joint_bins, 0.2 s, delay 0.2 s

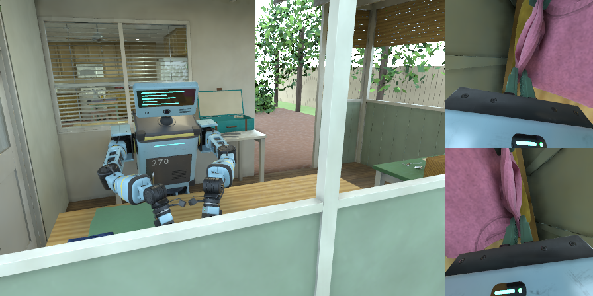R joints 103 15 -77 54 -110 62 128, 730 -93 893, 42 24 -88, 91 -3 42, 8. L joints 110 5 -93 42 87 -55 -57, 739 36 896, 40 -26 -88, -91 3 -42, 8. Torso joints 415. Base. Camera 1733 -241 1547, -91 32 -26, 33 94 -2

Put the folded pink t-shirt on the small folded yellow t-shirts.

128 129 127 130 124 125 132 49 129 128 126 131 123 131 134 51 128 128 128 128
